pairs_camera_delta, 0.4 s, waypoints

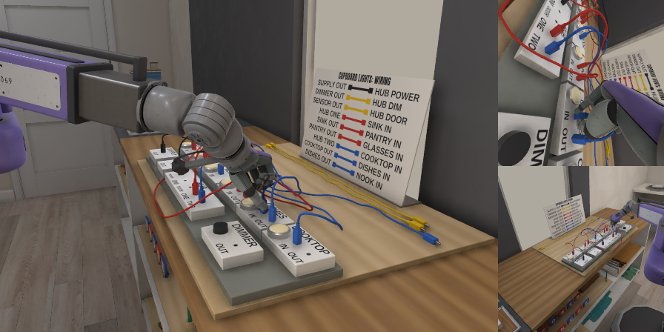R 22 77 767, 42 88 23, 13 -30 94, 0, tips 7 42 120, 21 58 122, 6 33 70, -8 29 64, -17 31 57. Base. Camera 1212, -1 -95 -30

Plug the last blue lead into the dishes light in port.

position x=+2 y=+5 z=+0 rotation rx=-0.3 ry=+0.1 rz=+0.0 thumb thumb_x=+10 thumb_y=+20 thumb_z=-9 index index_x=-1 index_y=-20 index_z=-8 middle middle_x=+0 middle_y=+0 middle_z=+1 ring ring_x=+0 ring_y=+0 ring_z=-1 little little_x=+1 little_y=+0 little_z=+1 | base forward=+0 left=+0 turn_left=+0.0
